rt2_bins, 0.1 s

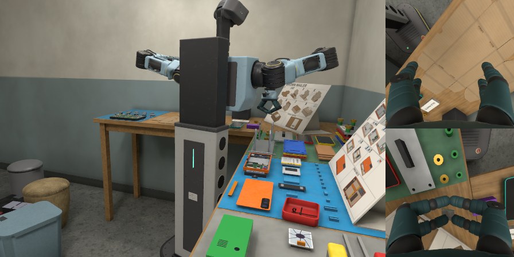R 376 -123 96, -8 -6 -100, -1 100 -6, 0, tips 19 -6 108, 19 7 108, -19 10 108, -19 -10 107. L 331 370 154, 0 0 -100, 50 87 0, 112, tips 19 66 131, 19 -66 131, -19 -66 131, -19 66 131. Base. Camera -1024 -599 321, 80 56 -21, 58 -82 1

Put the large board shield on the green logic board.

0 132 124 117 127 128 128 255 128 128 128 128 128 128 128 128 128 128 128 128 128 128 128 128 128 128 0 128 128 128 128 128 128 128 128 128 128 128 128 128 128 128
